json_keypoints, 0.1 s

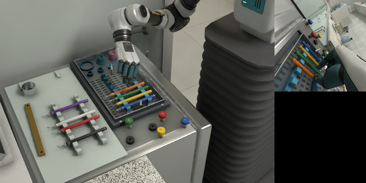R 456 -194 56, 39 16 -91, 18 95 24, 4, tips 15 33 125, 16 61 126, 7 44 71, -10 41 65, -22 39 60. Base. Camera 1047 613 901, -46 -59 -67, -78 63 -1
{"arm": {"points": [409.2, -212.7, 165.4, 453.6, -205.3, 53.5, 457.9, -182.2, 59.4], "thumb": [15.0, 33.0, 124.5], "index": [15.8, 60.8, 125.8], "middle": [6.7, 43.9, 70.7], "ring": [-9.9, 41.4, 64.7], "little": [-21.6, 39.4, 59.5]}, "base": [0.0, 0.0, 0.000]}

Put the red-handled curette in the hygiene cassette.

{"arm": {"points": [427.6, -209.7, 183.6, 473.3, -201.8, 72.2, 477.4, -178.3, 78.3], "thumb": [15.2, 33.1, 124.5], "index": [15.8, 60.7, 125.8], "middle": [6.6, 43.9, 72.7], "ring": [-9.9, 40.4, 65.2], "little": [-21.4, 39.4, 59.9]}}
